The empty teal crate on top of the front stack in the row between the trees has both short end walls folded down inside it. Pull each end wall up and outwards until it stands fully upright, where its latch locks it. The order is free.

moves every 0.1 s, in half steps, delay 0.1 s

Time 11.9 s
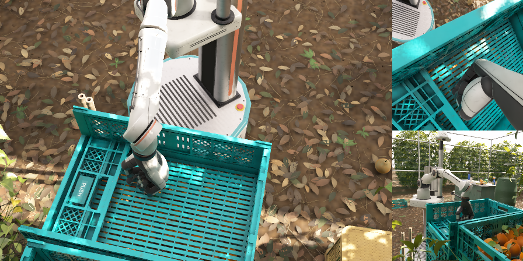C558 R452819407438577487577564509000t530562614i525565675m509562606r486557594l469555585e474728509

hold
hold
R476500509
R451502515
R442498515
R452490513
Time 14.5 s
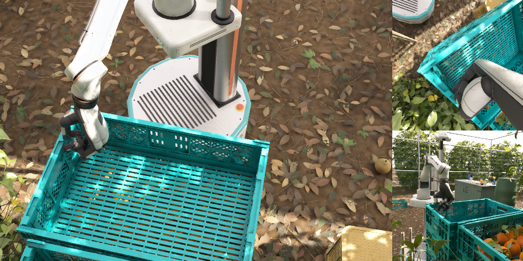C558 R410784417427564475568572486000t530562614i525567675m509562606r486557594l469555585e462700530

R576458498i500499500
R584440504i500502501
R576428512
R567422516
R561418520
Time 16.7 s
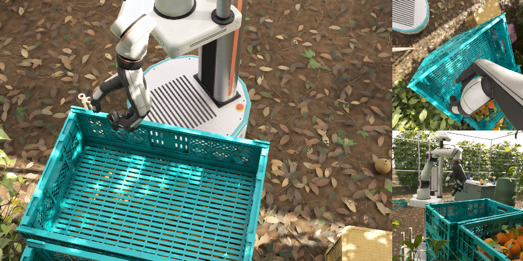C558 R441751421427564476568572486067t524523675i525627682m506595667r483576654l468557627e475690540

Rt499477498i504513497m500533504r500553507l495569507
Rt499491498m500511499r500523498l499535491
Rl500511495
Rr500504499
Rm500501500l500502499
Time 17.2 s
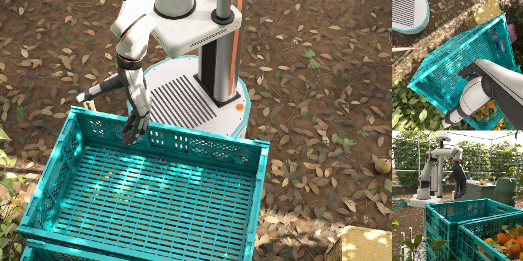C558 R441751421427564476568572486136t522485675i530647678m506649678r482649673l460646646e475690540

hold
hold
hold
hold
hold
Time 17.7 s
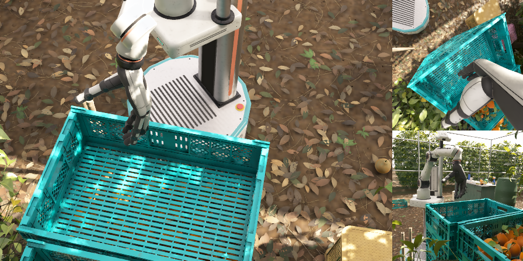C558 R441751421427564476568572486136t521485675i530647677m506649678r482650673l460647646e475690540

hold
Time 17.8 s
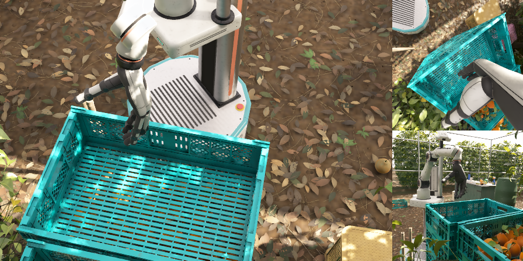C558 R441751421427564476568572486136t521485675i530647677m506649678r482650673l460647646e475690540

hold
hold
hold
hold
hold
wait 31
done
